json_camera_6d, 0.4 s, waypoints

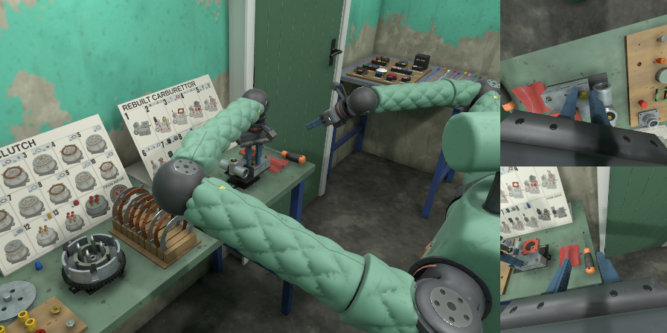R 223 -151 1437, -63 26 73, 62 -39 68, 48. L 11 -17 1364, -2 86 52, -91 20 -37, 22. Base. Camera 1626, 2 -86 -52
{"right": {"position": [0.223, -0.151, 1.437], "rotation": [-0.465, -0.882, -0.083, 0.621, -0.392, 0.679], "gripper": 0.048}, "left": {"position": [0.011, -0.017, 1.364], "rotation": [0.421, 0.475, -0.772, -0.907, 0.202, -0.371], "gripper": 0.022}, "base": [0.000, 0.000, 0.000]}

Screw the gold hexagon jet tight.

{"right": {"position": [0.223, -0.150, 1.437], "rotation": [-0.464, -0.882, -0.086, 0.617, -0.391, 0.682], "gripper": 0.048}, "left": {"position": [0.010, -0.016, 1.364], "rotation": [0.972, 0.135, -0.190, -0.233, 0.496, -0.837], "gripper": 0.022}, "base": [0.000, 0.000, 0.000]}
